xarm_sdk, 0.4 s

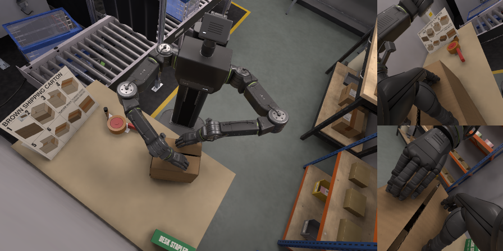R 557 2 991, 1 0 -100, -8 100 0, 81, tips 12 -12 102, 18 91 103, 3 90 105, -11 90 102, -23 87 86. L 438 28 991, 0 0 -100, -25 97 0, 81, tips 13 11 103, 17 -88 105, 4 -90 105, -9 -91 102, -24 -86 87. Base. Camera 899 -40 1972, -50 5 -87, -21 96 18
right.set_servo_cartesian([557.5, 2.5, 991.0, 179.8, 0.5, -175.3])
right.set_gripper_position(850)
right.move_thumb(12.5, -12.3, 102.3)
right.move_index(18.0, 91.3, 103.1)
right.move_middle(3.1, 89.6, 105.1)
right.move_ring(-10.5, 90.4, 102.5)
right.move_little(-23.4, 87.3, 86.1)
left.set_servo_cartesian([438.4, 27.7, 990.7, 180.0, 0.0, -165.7])
left.set_gripper_position(850)
left.move_thumb(12.9, 10.6, 103.2)
left.move_index(17.4, -87.8, 104.7)
left.move_middle(3.8, -89.7, 104.6)
left.move_ring(-9.1, -91.1, 101.8)
left.move_little(-24.4, -86.1, 86.8)
base.move(0.0, 0.0, 0.0)

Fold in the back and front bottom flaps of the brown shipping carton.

right.set_servo_cartesian([557.4, 1.4, 978.8, 179.7, 0.2, -175.3])
right.move_thumb(15.8, -9.1, 103.6)
right.move_index(20.1, 88.1, 103.8)
right.move_middle(3.1, 89.3, 105.5)
right.move_little(-23.7, 88.0, 85.9)
left.set_servo_cartesian([439.0, 27.9, 981.7, 177.6, -0.2, -165.3])
left.set_gripper_position(846)
left.move_thumb(12.9, 10.9, 103.6)
left.move_index(17.4, -89.2, 104.1)
left.move_middle(2.9, -89.1, 105.0)
left.move_ring(-10.2, -89.7, 102.4)
left.move_little(-23.7, -88.2, 85.8)
base.move(0.0, -0.1, 0.0)
